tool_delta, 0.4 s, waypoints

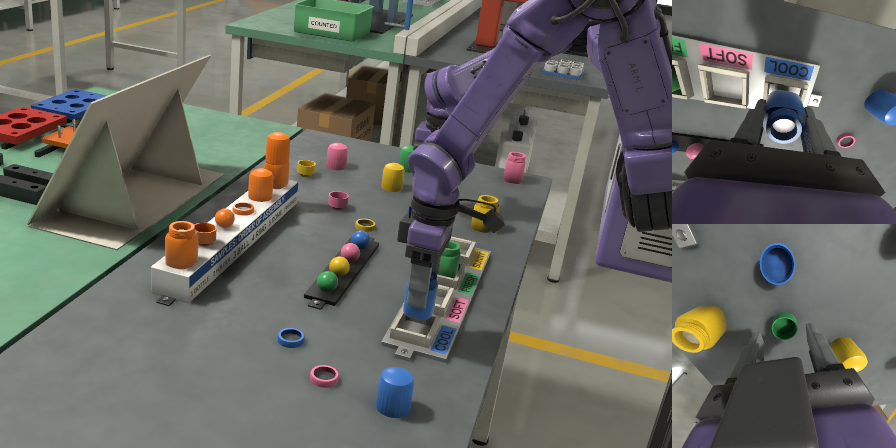R 261 621 1562, 0 100 0, -94 0 33, 61. L 185 598 1063, 0 100 0, -34 0 -94, 49. Base. Camera 682, 4 42 90, 100 -9 0

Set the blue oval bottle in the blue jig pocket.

R500500507 L500500521500500503495 B500500500
